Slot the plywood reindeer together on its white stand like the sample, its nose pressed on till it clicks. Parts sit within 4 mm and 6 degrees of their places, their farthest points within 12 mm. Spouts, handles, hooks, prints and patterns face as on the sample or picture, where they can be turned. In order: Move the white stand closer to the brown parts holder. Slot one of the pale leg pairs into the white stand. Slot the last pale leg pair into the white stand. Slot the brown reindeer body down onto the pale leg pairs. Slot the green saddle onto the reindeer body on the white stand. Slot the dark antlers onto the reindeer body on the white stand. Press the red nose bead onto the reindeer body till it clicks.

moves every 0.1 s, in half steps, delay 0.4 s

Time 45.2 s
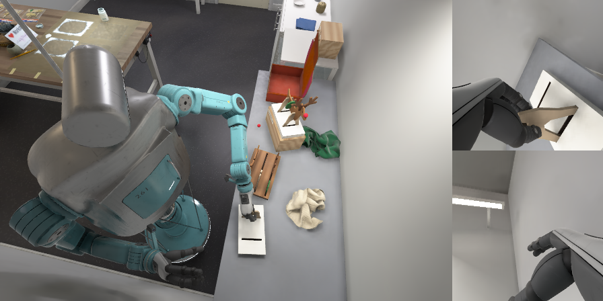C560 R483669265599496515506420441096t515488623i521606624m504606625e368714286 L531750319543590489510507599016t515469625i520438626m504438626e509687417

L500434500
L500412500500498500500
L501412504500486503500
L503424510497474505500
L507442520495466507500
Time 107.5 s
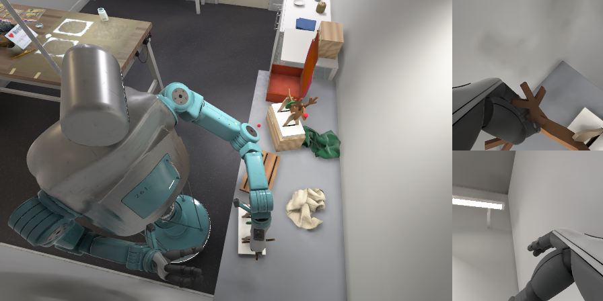C560 R482669265599496515506420441096t515488623i521606624m504606625e368714286 L531720285519598507511491599000t517461623i518447624m505448624e520684374

hold
L500504500t501480492i502513494m500506497
L500502500t500495498i501503499m500501499
Lt500501500i499499500m500499500
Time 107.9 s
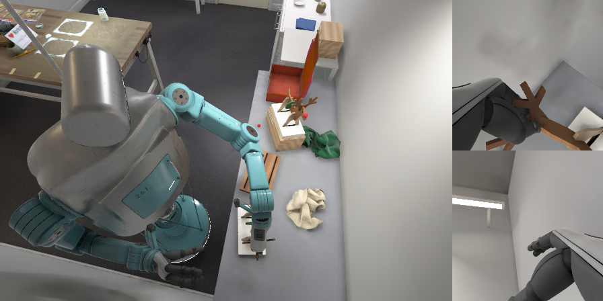C560 R483669265599496515506420441096t515488623i521606624m504606625e368714286 L531720284519598506511491599000t518461623i518446624m505448624e520684375

L500502500t500501500i498499500m500499500
L500494500t500501500i499497500m500498500
L501486502t498496499i502500500m499500500
L500486500t499483494i502508497m499505498
Lt501473488i501516493m500509496
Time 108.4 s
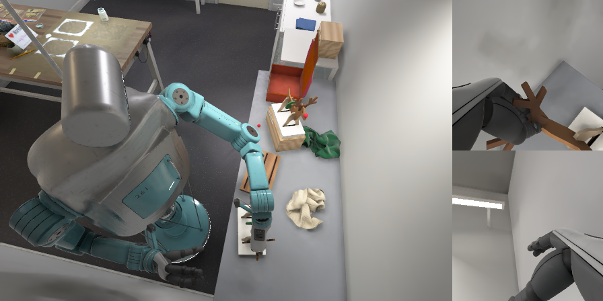C560 R483669265599496515506420441096t515488623i521606624m504606625e368714286 L531720284519598506511491599002t518464624i518446624m505447625e520684374

Lt502471486i500519491m501509495
Lm501509495
Lt502473487
hold
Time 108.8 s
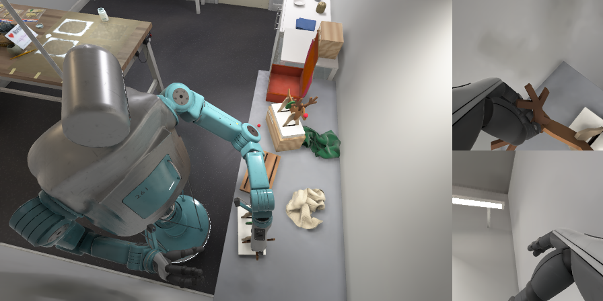C560 R483669265599496515506420441096t515488623i521606624m504606625e368714286 L531718285519598507511491599001t517462623i520445624m504447624e521684374

hold
L500498500498504501500
L500500500493512501500
L500504500491512502500
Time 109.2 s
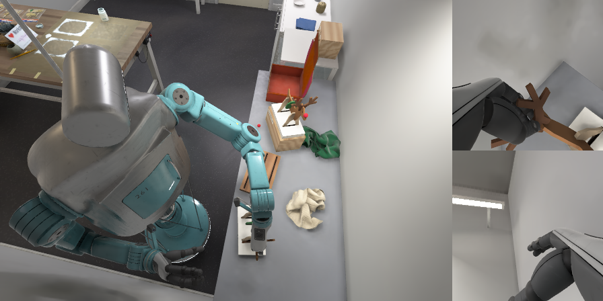C560 R483669265599496515506420441096t515488623i521606624m504606625e368714286 L531718285519598507511491599000t518461623i521445624m505447624e521684374

L498508501
L500514503498502501500
L500518503
L501518504
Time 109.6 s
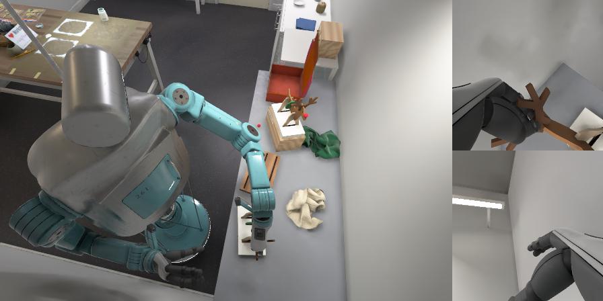C560 R483669265599496515506420441096t515488623i521606624m504606625e368714286 L531718284519598502516494599000t518461623i521445624m505447624e521684376

L501518504
hold
hold
L500518503500500500500t503473487
